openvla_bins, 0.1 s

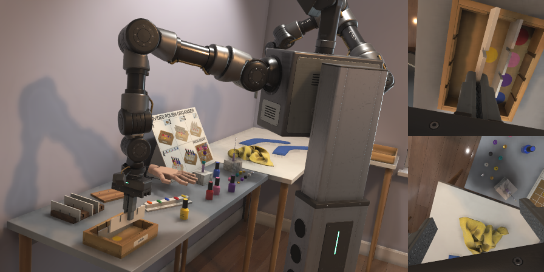R 294 -177 1953, -11 97 22, -99 -8 -12, 110. L -224 235 1281, -13 97 18, -88 -20 43, 3. Base. Camera 628, 10 -97 -23

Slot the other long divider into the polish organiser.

128 128 128 128 128 128 255 128 131 129 127 128 128 1 128 128 128
